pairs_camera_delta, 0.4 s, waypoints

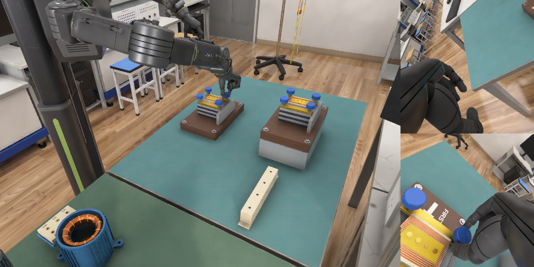R 100 -148 1073, 4 81 58, 56 -50 66, 15, tips 14 20 104, 12 58 105, 5 38 59, -8 34 53, -18 34 47. L -32 -442 1364, 4 81 58, -96 -13 25, 16, tips 14 -20 90, 14 -59 92, 5 -36 62, -8 -34 55, -18 -33 50. Base. Camera 617, -3 -81 -58

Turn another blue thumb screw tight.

R: position x=+0 y=+0 z=+0 grip=-8 thumb thumb_x=-18 thumb_y=+6 thumb_z=+0 index index_x=+16 index_y=-6 index_z=+0 middle middle_x=+0 middle_y=+0 middle_z=-1 ring ring_x=+0 ring_y=+0 ring_z=+0 little little_x=+0 little_y=+0 little_z=+0 | L: position x=+0 y=+0 z=+0 grip=-1 thumb thumb_x=+0 thumb_y=+0 thumb_z=+0 index index_x=+0 index_y=+1 index_z=+0 middle middle_x=+0 middle_y=+0 middle_z=+0 ring ring_x=+0 ring_y=+0 ring_z=+0 little little_x=+0 little_y=+0 little_z=-1 | base forward=+0 left=+0 turn_left=+0.0
